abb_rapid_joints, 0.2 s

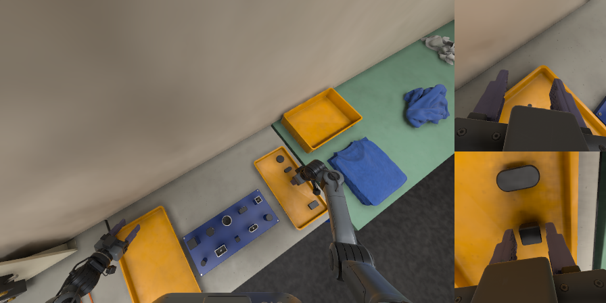R joints 6 17 5 64 -44 -66 4, 415 -372 33, 0 0 -100, 50 -87 0, 42. L joints -67 64 -14 108 30 9 44, 194 405 170, 75 -25 -62, -31 -95 0, 59. Torso joints 664. Base. Head 0 69. Camera 216 0 971, 36 0 -93, 0 -100 0
T_ROB_R: MoveAbsJ [5.8,17.0,5.0,64.2,-43.7,-65.9,4.0], vmax, fine, tool0;
T_ROB_R: g_MoveTo 41.6;
T_ROB_L: MoveAbsJ [-66.6,64.1,-14.3,108.0,29.9,9.1,43.6], vmax, fine, tool0;
T_ROB_L: g_MoveTo 58.7;
Set_torso [663.5];
Set_base [0.0,0.0,0.0];
Set_head [0.0,68.8];

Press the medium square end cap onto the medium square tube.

T_ROB_R: MoveAbsJ [5.8,17.2,4.3,63.6,-42.9,-65.1,3.7], vmax, fine, tool0;
Set_base [-0.1,0.1,0.0];
